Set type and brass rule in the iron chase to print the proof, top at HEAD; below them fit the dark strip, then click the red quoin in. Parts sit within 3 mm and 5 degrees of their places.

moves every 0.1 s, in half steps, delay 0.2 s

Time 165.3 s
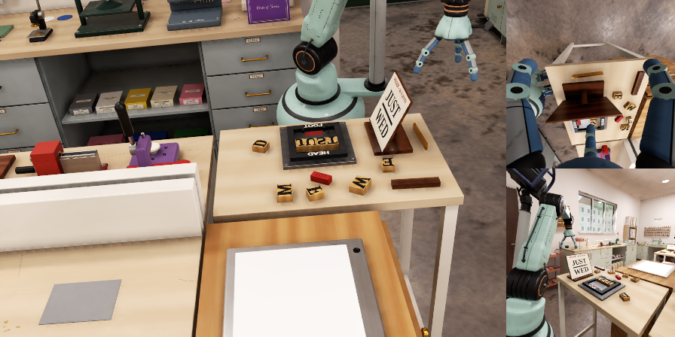C534 R621675609497600492441492420142t500412643i576544643m424544643e557610671

R458606504511574480500
R449594503511566482500
R457570502509548487500
R474542501507528492500
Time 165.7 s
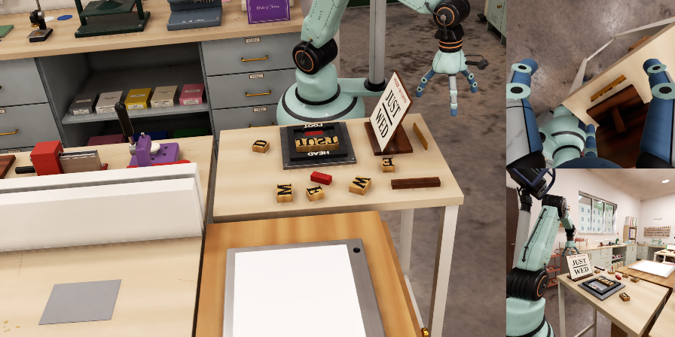C534 R620698610507600498406506467142t500412643i576544643m424544643e555611668

R487522501503514497500
hold
R500500500500500500500
R500498500
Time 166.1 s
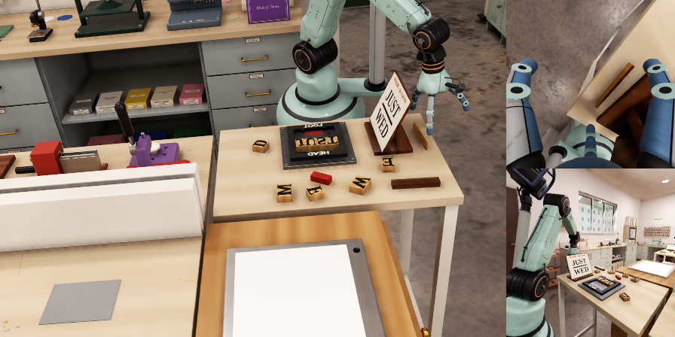C534 R614709610514599501401514493142t500412643i576544643m424544643e552610668

R500500500
R498510496
R498522495500502500500
R497532493
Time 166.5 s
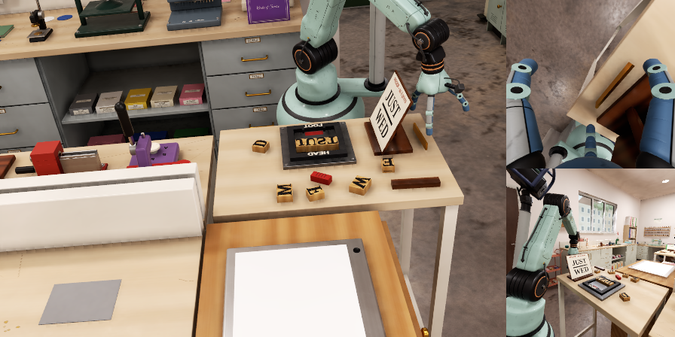C534 R613709610514599501401514493142t500412643i576544643m424544643e551610668

R498536495
R499534498
R500526500t500508503i494497503m505497503
R500516500t500514503i489494503m511494503
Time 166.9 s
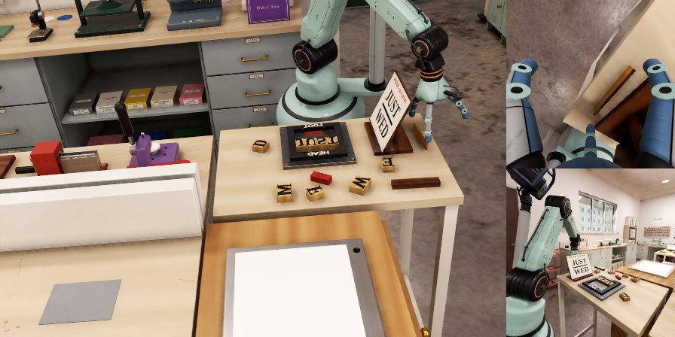C534 R613715609514599501401514494142t500412643i576544643m424544643e553612665

R499508498t500513503
R500504500t500506501m509495501
R500504500t500500501i499500501m501500501
Rt500499500
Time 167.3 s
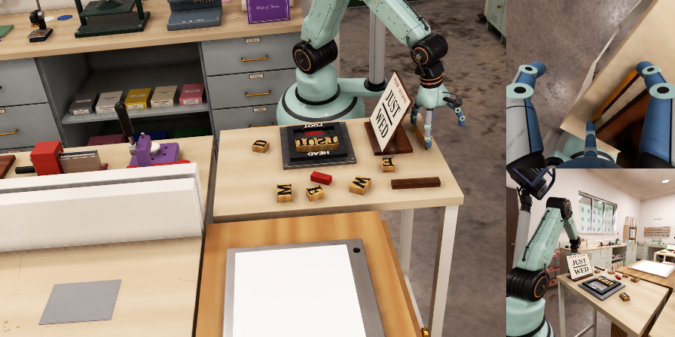C534 R613719609514599501401514494140t500424646i568539646m431539646e554613664

Rt500501500
Rt500503500
Rt500503500i499500500
Rt500503500
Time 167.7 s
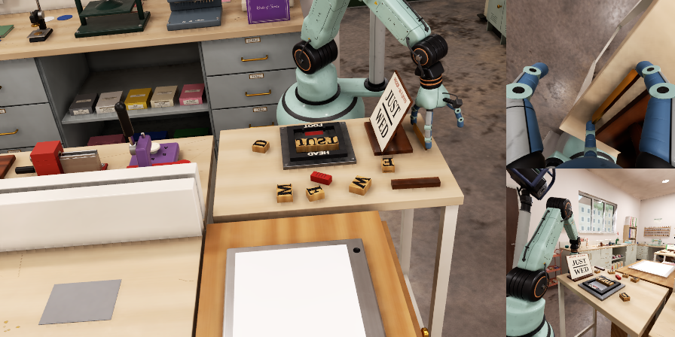C534 R613720609514599501401514494140t500425647i569540646m430540646e554613663

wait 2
Rt500501500
hold
Rt500498500i496498501m503498501
Rt500502501i490494503m510495503
Rt500508503i483490505m517491505
Rt500513502i478488505m521489505
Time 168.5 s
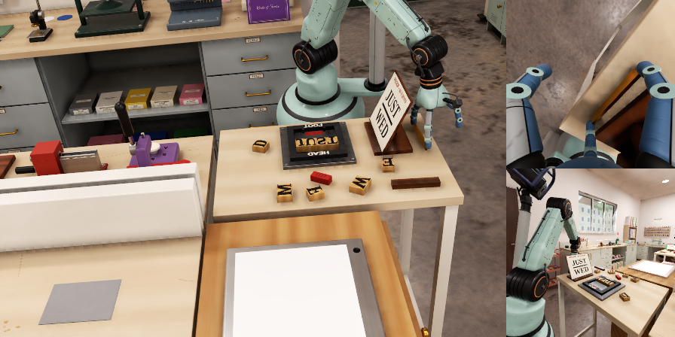C534 R613720609514599501401514494137t500429647i569540646m431540646e554613663

Rm521490505
R500500500
Rm521494504
hold
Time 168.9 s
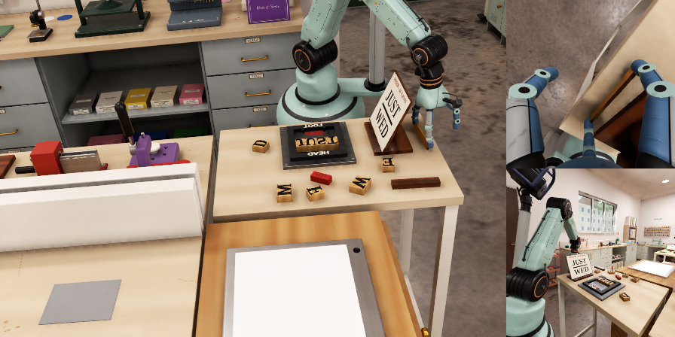C534 R613720609514599501401514494124t500440649i567532648m432533648e554613663

hold
R500490500
R500472500
R502448504
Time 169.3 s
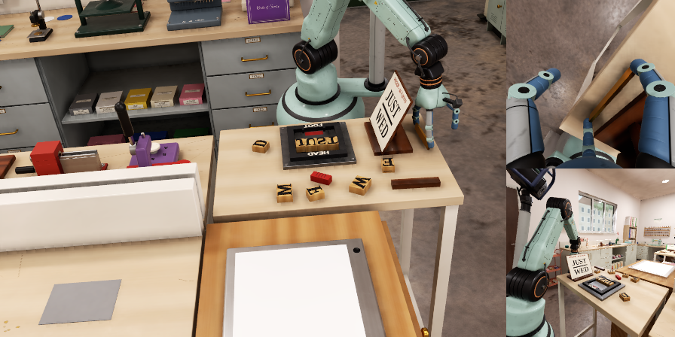C534 R613720609514599501401514494122t500442649i567531648m433532648e554613663

R502424510501502502500
R503404516502504504500
R504390523504508505500
R502388528505508506500
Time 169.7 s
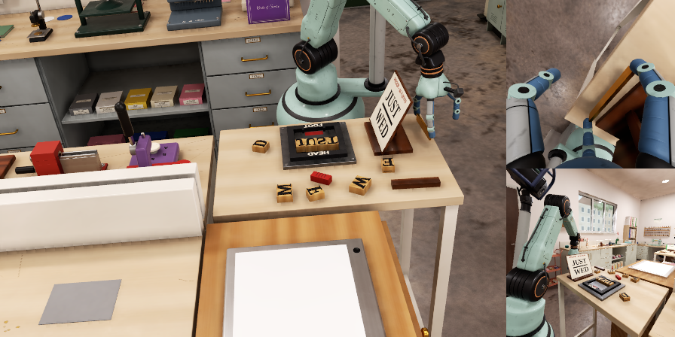C534 R613709610513599501401513494122t500442649i567531648m433532648e551610667

R498386529506506508500
R485390524507496510500
R466394522508484512500
R438420519508470512500
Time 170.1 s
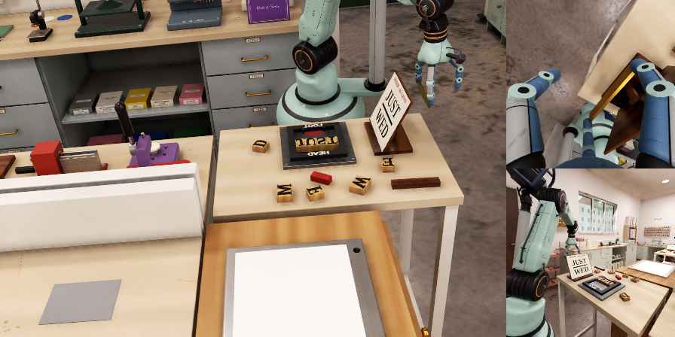C534 R613685615509600503400509500122t500442649i567531648m433532648e548606674

R407452513506458508500
R390486508503454503500
R384508506502454499500
R384528506501454497500
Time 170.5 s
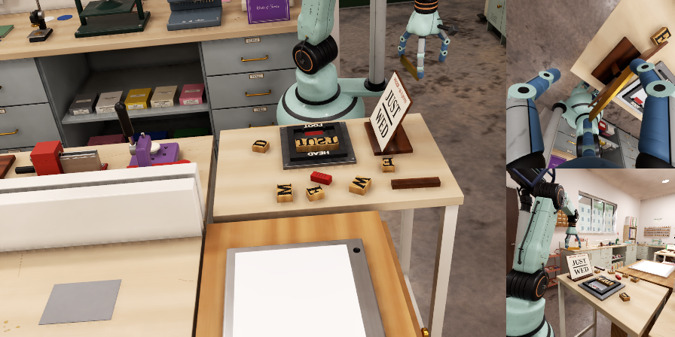C534 R600668619501600508402503479122t500442649i567531648m433532648e542604680

R391542505501456497500
R393552506499458498500
R398560507499458498500
R401566509498458496500
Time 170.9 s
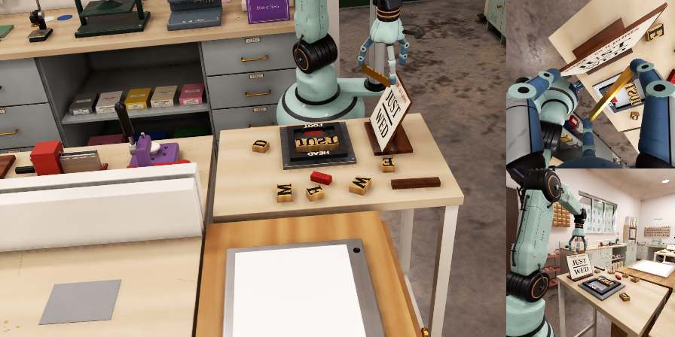C534 R575673621501600509415506448122t500442649i567531648m433532648e532601690

R405570508498458496500
R407572509499458498500
R409574508499458498500
R412574509498460496500
